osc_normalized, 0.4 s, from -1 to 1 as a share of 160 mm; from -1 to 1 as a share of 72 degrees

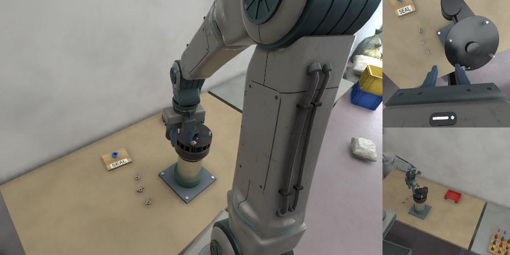R 377 -173 1049, 0 0 -100, -43 -90 0, 42. Base. Camera 64 210 1529, 45 -61 -65, -75 -66 10

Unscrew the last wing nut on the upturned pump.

[-0.133, -0.135, -0.006, 0.000, 0.000, 0.000, 0.25, 0.000, 0.000, 0.001]
